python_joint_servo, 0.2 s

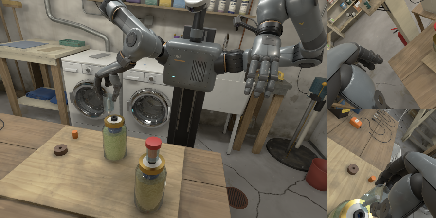R joints 123 58 -112 105 103 -101 147, 564 -216 277, 0 0 -100, 0 -100 0, 28, tips 16 25 123, 26 69 124, 6 69 124, -13 42 57. L joints 88 87 -53 99 -91 85 -145, 544 226 403, 0 0 -100, -100 0 0, 96, tips 17 13 122, 29 -106 123, 6 -107 125, -18 -107 121. Torso joints 613. Base. Camera 1100 114 563, -86 -20 -46, -28 96 9
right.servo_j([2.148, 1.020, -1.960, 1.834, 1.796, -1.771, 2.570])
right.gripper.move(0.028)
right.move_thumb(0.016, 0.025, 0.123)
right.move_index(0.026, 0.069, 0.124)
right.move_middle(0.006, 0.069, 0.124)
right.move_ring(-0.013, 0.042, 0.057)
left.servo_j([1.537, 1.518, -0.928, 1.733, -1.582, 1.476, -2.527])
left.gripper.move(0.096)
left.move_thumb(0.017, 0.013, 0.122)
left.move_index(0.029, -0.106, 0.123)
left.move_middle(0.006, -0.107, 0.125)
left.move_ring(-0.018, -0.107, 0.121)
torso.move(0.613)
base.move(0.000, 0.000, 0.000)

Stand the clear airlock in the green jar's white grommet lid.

right.servo_j([2.145, 0.991, -1.939, 1.840, 1.822, -1.778, 2.607])
right.gripper.move(0.013)
right.move_thumb(0.020, 0.057, 0.111)
right.move_index(0.025, 0.052, 0.119)
right.move_middle(0.006, 0.053, 0.118)
right.move_ring(-0.013, 0.041, 0.058)
left.servo_j([1.538, 1.516, -0.928, 1.733, -1.583, 1.477, -2.526])
